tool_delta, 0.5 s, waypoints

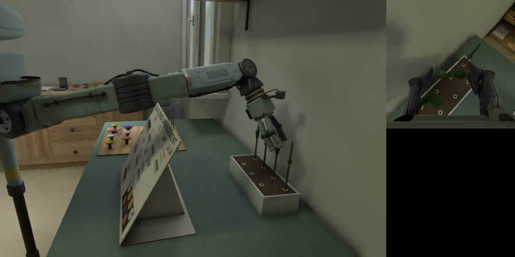R 276 272 734, 47 82 -32, -56 0 -83, 76. Base. Camera 465, 1 31 95, 100 -2 0

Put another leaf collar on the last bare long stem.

R519500470500500500500 B500500500
